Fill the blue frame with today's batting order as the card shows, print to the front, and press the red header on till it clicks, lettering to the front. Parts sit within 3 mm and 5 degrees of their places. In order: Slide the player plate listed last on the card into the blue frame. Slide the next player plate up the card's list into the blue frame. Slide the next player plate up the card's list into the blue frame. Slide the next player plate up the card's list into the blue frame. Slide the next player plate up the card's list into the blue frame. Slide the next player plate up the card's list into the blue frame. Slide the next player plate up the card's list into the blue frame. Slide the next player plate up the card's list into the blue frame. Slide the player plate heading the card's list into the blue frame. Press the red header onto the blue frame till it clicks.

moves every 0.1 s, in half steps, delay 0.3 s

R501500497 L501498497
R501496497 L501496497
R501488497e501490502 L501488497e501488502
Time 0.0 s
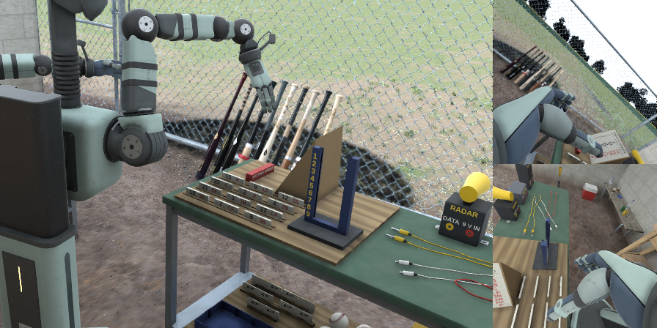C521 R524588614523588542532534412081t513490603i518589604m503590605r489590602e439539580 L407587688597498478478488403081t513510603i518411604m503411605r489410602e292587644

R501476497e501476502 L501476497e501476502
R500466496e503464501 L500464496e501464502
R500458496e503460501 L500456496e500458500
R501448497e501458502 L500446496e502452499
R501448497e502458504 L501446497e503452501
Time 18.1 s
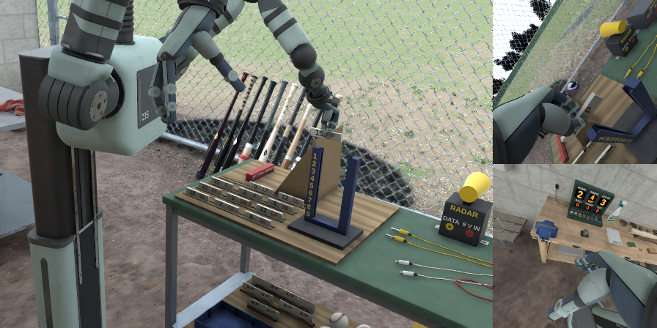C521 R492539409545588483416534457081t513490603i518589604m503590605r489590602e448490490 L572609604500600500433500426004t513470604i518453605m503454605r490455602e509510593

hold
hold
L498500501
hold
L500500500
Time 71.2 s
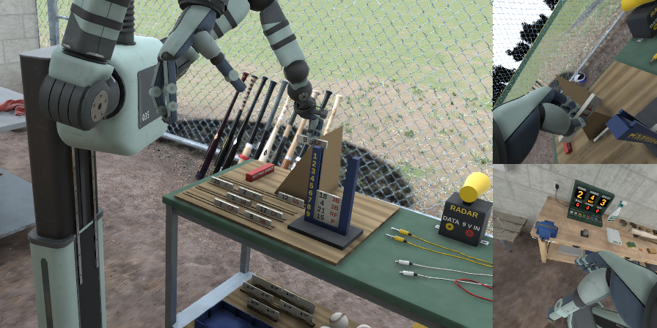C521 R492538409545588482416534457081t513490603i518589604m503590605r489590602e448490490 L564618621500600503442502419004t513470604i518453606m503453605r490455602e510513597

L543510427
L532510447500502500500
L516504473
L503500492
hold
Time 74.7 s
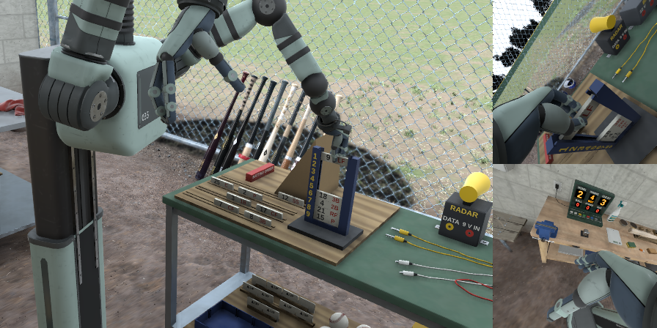C521 R492538409545588483416534457081t513490603i518589604m503590605r489590602e448490490 L577626597500600499436499423003t513469604i521454605m504454605r489454602e519523582

L497566499
L497552499
L497534499
L497516499
hold
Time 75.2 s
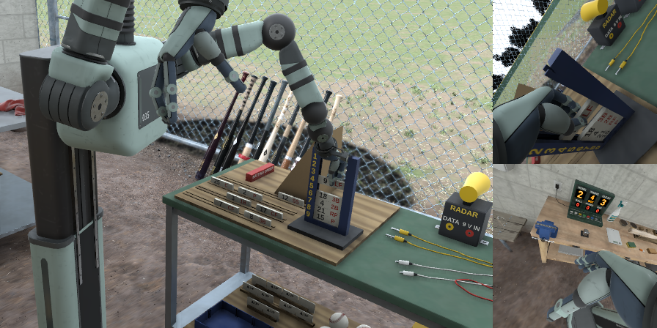C521 R492539409545588483416534457081t513490603i518589604m503590605r489590602e448490490 L578644597499600499436499423002t513469604i519454605m503454605r489455602e525538580

hold
Lt502479491i498514494m501504498r501502499
Lt500493497i499505498m500502499r500501500
L499498498t500501500i500499500m499500500r500499500
Lm500499500
Li500499500m500499500r500499500
Lt501500500m500499500r500499500
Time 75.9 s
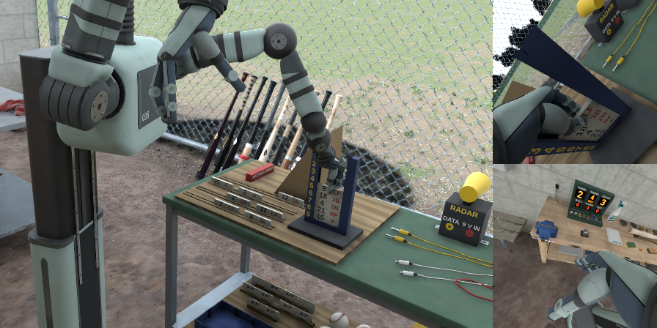C521 R492538409545588483416534457081t513490603i518589604m503590605r489590602e448490490 L578649597500600499436499423003t513469604i518454605m504454605r489454602e526542580

Lt500502500i500497500m500497500r500497500
L498498501t500506500i500493500m500493500r500492500
Lt500509499i500490499m500490500r500490500
Lt500507500i500493500r500491500
Li499496500
Lt500501500
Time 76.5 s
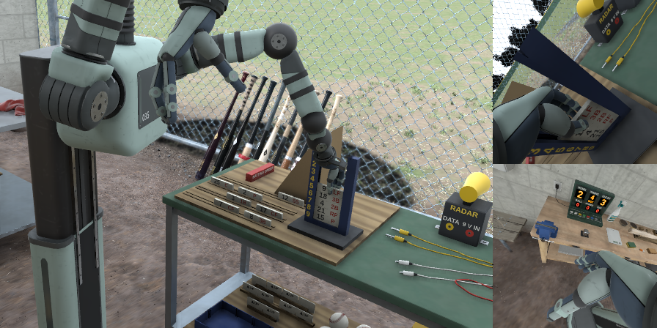C521 R492539409545588483416534457081t513490603i518589604m503590605r489590602e448490490 L578649597500600499436499423014t512475605i518447605m503448605r489448602e526542580

hold
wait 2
L498494501
L497488499
L497470499
L491452491
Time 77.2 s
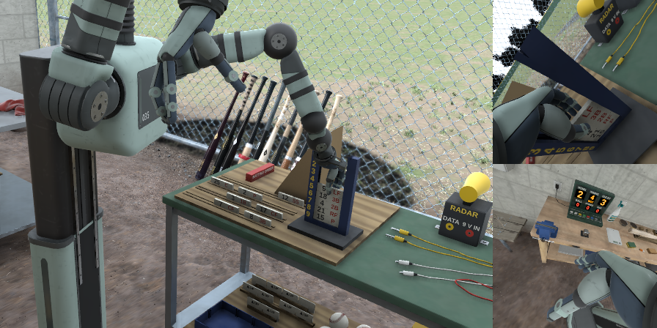C521 R492539409545588483416534457081t513490603i518589604m503590605r489590602e448490490 L578649597500600499436499423025t512479604i517442605m503442605r489441602e526542580

L468454464
L441474437
L418502444498502501500
L406524470496502502500
L402540509495502503500
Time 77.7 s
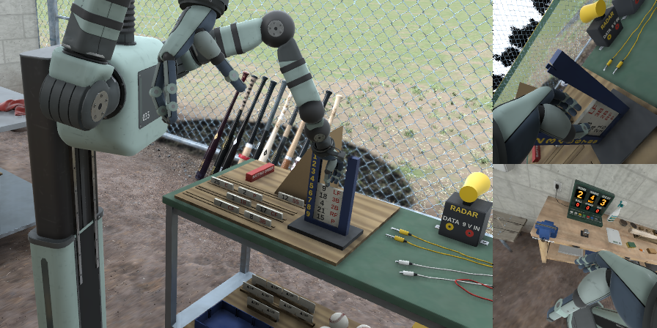C521 R492538409545588482416534457081t513490603i518589604m503590605r489590602e448490490 L574641592500600499436499423025t512479604i517442605m503442605r489441602e524534579

L407546542493502503500
L417544568493502503500
L429540583493500503500
L435536591493500503500
L441530595
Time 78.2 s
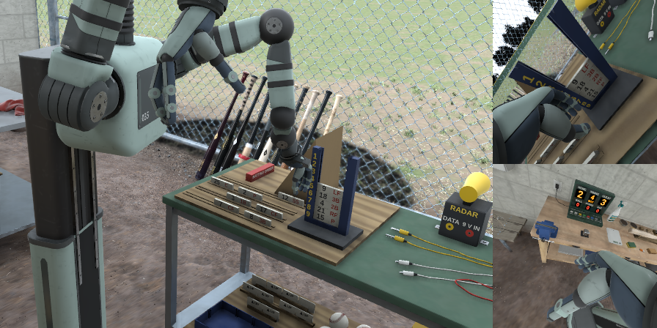C521 R492539409545588483416534457081t513490603i518589604m503590605r489590602e448490490 L551649591498600495434495425025t512480604i517442605m503442605r489441602e523533578

L443526598498498501500
L444524600498496501500
L444520600500494500500
L441516599502494499500
L438512598504496498500
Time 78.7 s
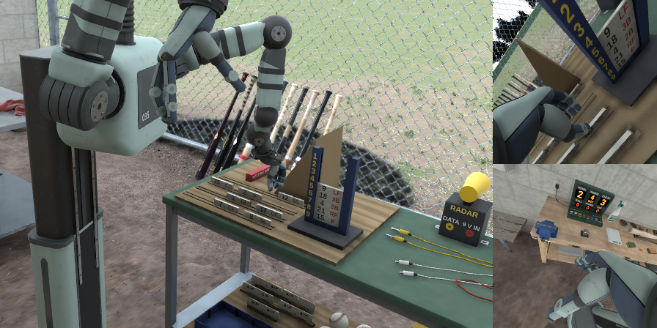C521 R492539409545588483416534457081t513490603i518589604m503590605r489590602e448490490 L535658615496600491435491424025t512480604i517442605m503442605r489441602e524539598

L437508596505496497500
L434506594507496497500
L430508591507496497500
L426510586507496497500
L422514584507498497500
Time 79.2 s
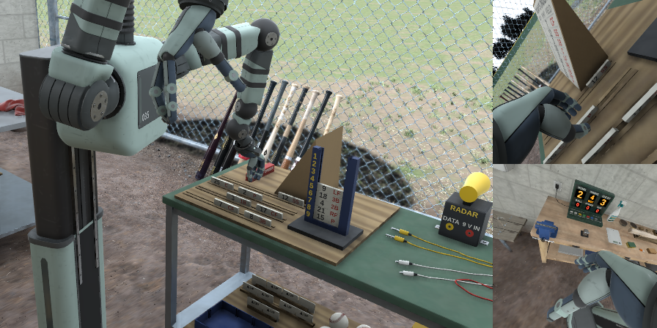C521 R492538409545588483416534457081t513490603i518589604m503590605r489590602e448490490 L519662641497600494438493421025t512480604i517442605m503442605r489441602e518544619

L422520579507500497500
L428528572505500497500
L448538549
L472542525
L490528507
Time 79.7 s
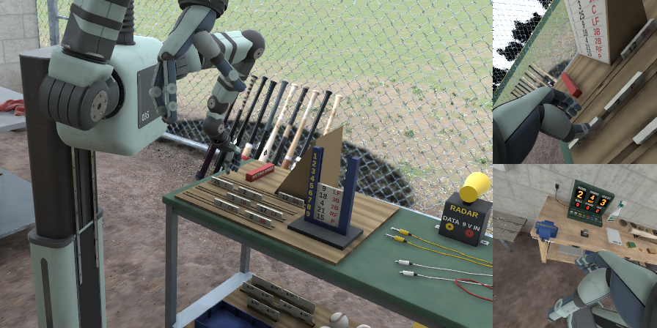C521 R492538409545588483416534457081t513490603i518589604m503590605r489590602e449490489 L499666664499600500440499420025t512480604i517442605m503442605r489441602e509554634

hold
hold
hold
hold
hold
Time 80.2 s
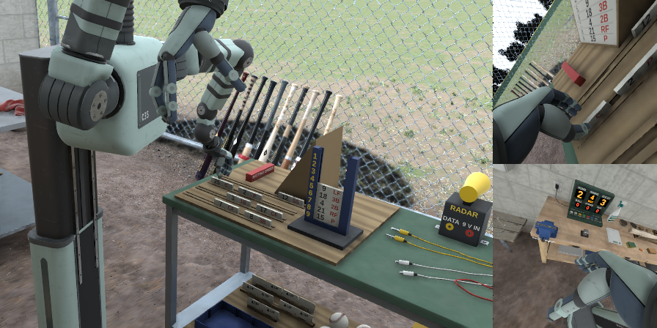C521 R492538409545588483416534457081t513490603i518589604m503590605r489590602e449490489 L494673669500600500440500420025t512480604i517442605m503442605r489441602e501562642

L497498499
L496498497
L496498497
hold
hold
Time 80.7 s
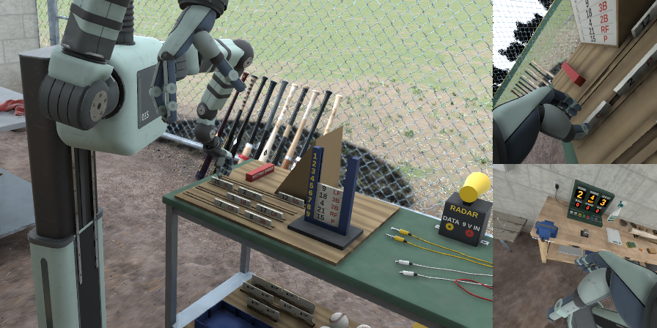C521 R492538409545588482416534457081t513490603i518589604m503590605r489590602e449490489 L494673669500600500440500420025t512480604i517442605m503442605r489441602e501562642

L497512499t500499500i500502500m500501500r500501500
L497526499499500498500t500495500i500505500m500505500r500504500
L497534499
L498532501t500496500i500505500m500505500r500504500
L497520499t500496500i500505500m500505500r500504500
L497508499i500505500m500505500r500504500
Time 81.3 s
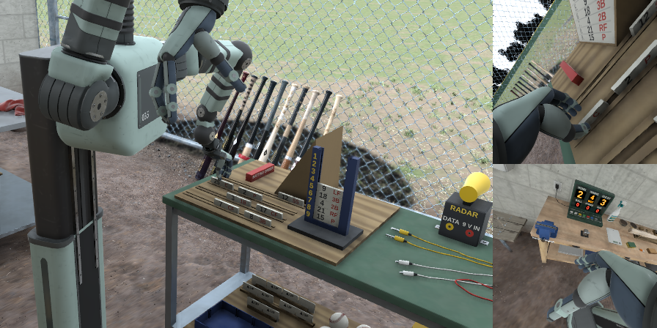C521 R492539409545588483416534457081t513490603i518589604m503590605r489590602e449490489 L494676668500600500440500420022t513478604i517444605m503443605r489442602e500564643

Lt500496500i500505500m500505500r500504500
Lt500496500i500506500m500505500r500504500
Lt500496500i500506500m500505500r500504500
Lt500501500i500503500m500503500r500505500
L496496497t500496498i500503498m501501499r500507500
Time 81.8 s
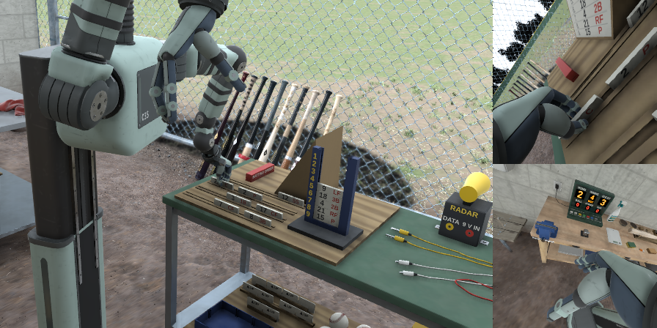C521 R492538409545588483416534457081t513490603i518589604m503590605r489590602e449490489 L494681669500600500440500420008t513472604i517451606m503451605r489449602e496568645

L496490497t501491497i500505497m501501498r500506500
L498468496t501487496i500506497m500502498r501502500
L506444493m500502499r501503499
L530430479504502500500
L556428464508504498500
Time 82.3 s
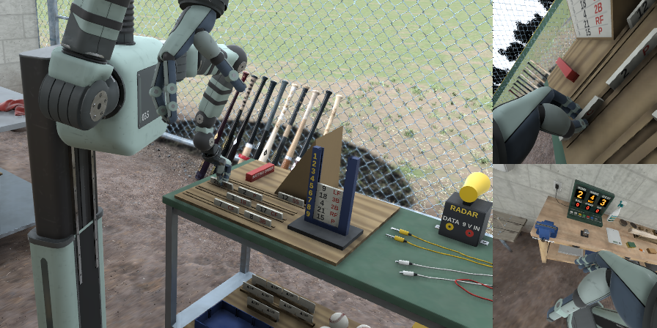C521 R492538409545588482416534457081t513490603i518589604m503590605r489590602e449490489 L494680669500600500440500420005t513472604i518455605m504454605r489455603e497567645

L573434454510504498500
L581442451512504497500
L582446450513506498500
L582444450512506497500
L582442450512504497500
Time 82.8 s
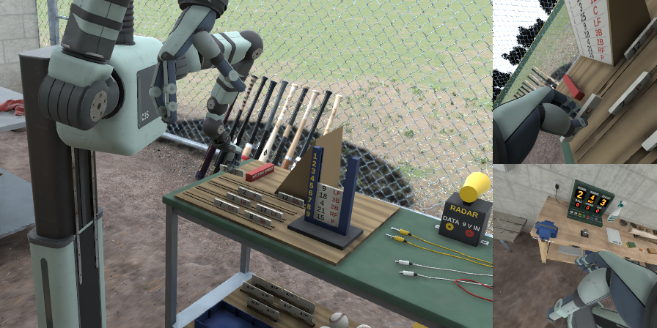C521 R492539409545588482416534457081t513490603i518589604m503590605r489590602e449490489 L504664662501600504438504421004t513470604i518454605m503454605r489456603e509553634

L582442450512504497500
L581440451511504495500
L577438452509502496500
L575432453506500495500
L572430452
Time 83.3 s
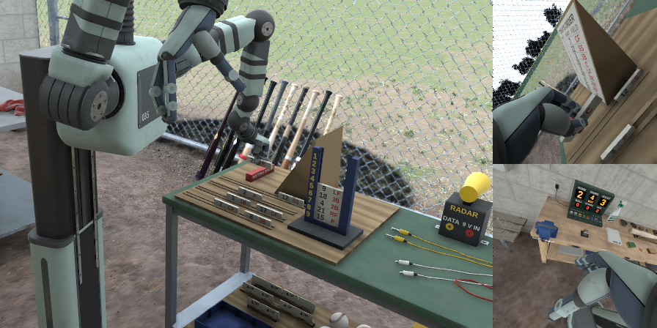C521 R492538409545588482416534457081t513490603i518589604m503590605r489590602e448490490 L527650650504599514435514425004t513470604i518454605m503454605r489456603e515537621

L565426451500498496500m500501500r501503498
L561422451
L556418447496498497500e472442469
L552418442491498500500e465442477
L540422435486498502500r500501499
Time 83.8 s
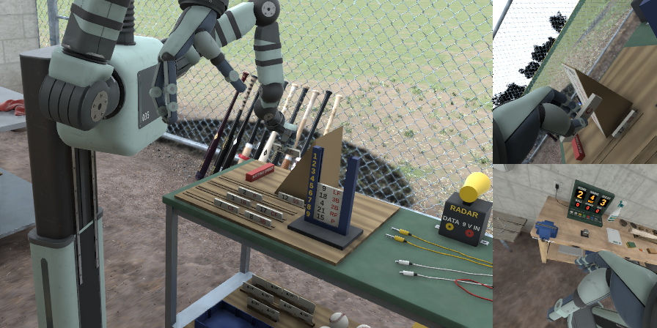C521 R492539409545588482416534457081t513490603i518589604m503590605r489590602e448490490 L547633637509598518436519426004t513470604i518454605m503454605r489456602e515524606

L533430425483500506500
L533452411483504510500
L537478405485506511500
L553500411488506508500
L567512422492504506500
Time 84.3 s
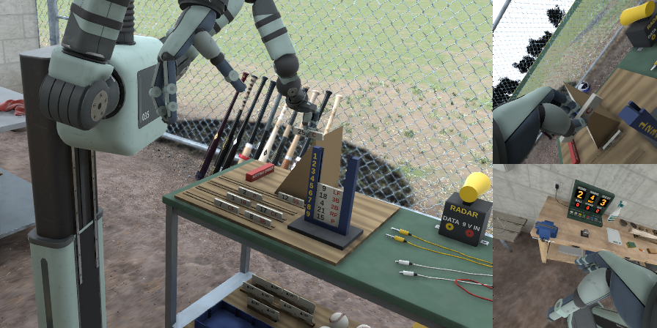C521 R492538409545588482416534457081t513490603i518589604m503590605r489590602e448490490 L560613621507599509437512423004t513470604i518454605m503454605r490456602e506509599

L562512439
L545508459498502501500
L521502479
hold
hold
